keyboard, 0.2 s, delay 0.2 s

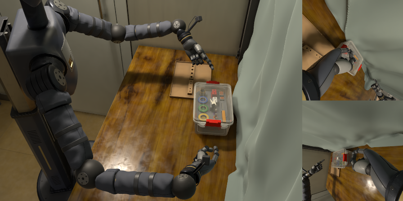R 140 901 645, -12 15 98, 85 53 2, 0, tips 33 78 94, 29 109 121, 5 40 64, -10 38 58, -22 37 55. L 200 886 1093, 11 3 -99, -64 -77 -10, 0, tips 33 -78 94, 29 -110 121, 5 -40 64, -10 -37 59, -22 -38 54. Base. Camera 1123, -3 72 70, 100 4 0

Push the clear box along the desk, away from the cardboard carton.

L> z21 thumb -7 46 23 index -5 2 2 middle -1 -19 41 ring -1 -8 36 little 1 1 22
